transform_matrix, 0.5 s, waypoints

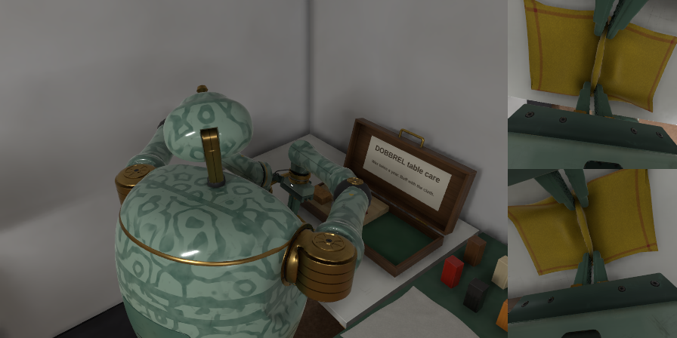R 496 81 16, -21 8 -97, 38 93 0, 6. L 407 114 15, 13 -5 -99, -38 -93 -1, 9. Base. Camera -436 -487 923, 66 50 -56, 56 -82 -7
right matrix: -0.901 0.377 -0.214 0.496 0.368 0.926 0.084 0.081 0.230 -0.003 -0.973 0.016; gripper: 0.006
left matrix: 0.917 -0.378 0.130 0.407 -0.376 -0.926 -0.045 0.114 0.138 -0.007 -0.990 0.015; gripper: 0.009
base: 0.000 0.000 0.000

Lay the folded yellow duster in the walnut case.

right matrix: -0.900 0.379 -0.216 0.496 0.369 0.925 0.085 0.081 0.232 -0.003 -0.973 0.041; gripper: 0.005
left matrix: 0.916 -0.381 0.127 0.407 -0.379 -0.924 -0.047 0.114 0.135 -0.005 -0.991 0.045; gripper: 0.005
base: 0.000 0.000 0.001
